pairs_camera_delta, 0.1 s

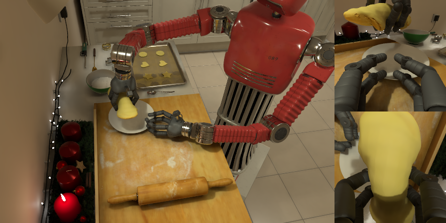R -180 -25 1092, -12 72 68, -90 22 -39, 27, tips 18 -25 147, 18 18 147, -18 15 146, -18 -22 146. L -72 38 1119, -93 -20 31, 36 -66 66, 12, tips 18 14 147, 18 -14 147, -18 -14 146, -18 14 147. Camera 899, 6 -69 -72

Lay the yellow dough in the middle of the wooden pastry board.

R: position x=+3 y=+4 z=-5 rotation rx=-0.2 ry=-0.8 rz=-0.6 grip=-4 thumb thumb_x=+0 thumb_y=+2 thumb_z=+0 index index_x=+0 index_y=-2 index_z=-1 middle middle_x=+0 middle_y=-1 middle_z=+0 ring ring_x=+0 ring_y=+0 ring_z=+0 | L: position x=+0 y=+1 z=+1 rotation rx=+0.0 ry=+0.1 rz=-0.1 grip=-1 thumb thumb_x=+0 thumb_y=+0 thumb_z=+0 index index_x=+0 index_y=+0 index_z=-1 middle middle_x=+0 middle_y=+0 middle_z=+0 ring ring_x=+0 ring_y=+0 ring_z=+0
